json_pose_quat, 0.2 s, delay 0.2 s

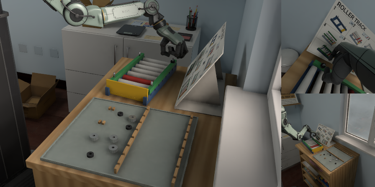R 564 539 89, 1 1 -100, 99 16 1, 17, tips 22 31 129, 23 81 131, 8 52 89, -14 48 79. Base. Camera 1153 -718 668, -45 74 -49, 84 54 4
{"arm": {"position": [0.564, 0.539, 0.089], "rotation": [0.001, -0.649, -0.761, -0.005], "gripper": 0.017, "thumb": [0.022, 0.031, 0.129], "index": [0.023, 0.081, 0.131], "middle": [0.008, 0.052, 0.089], "ring": [-0.014, 0.048, 0.079]}, "base": [0.000, 0.000, 0.000]}

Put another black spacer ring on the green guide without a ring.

{"arm": {"position": [0.566, 0.455, 0.103], "rotation": [0.000, -0.628, -0.778, -0.007], "middle": [0.008, 0.052, 0.090]}}
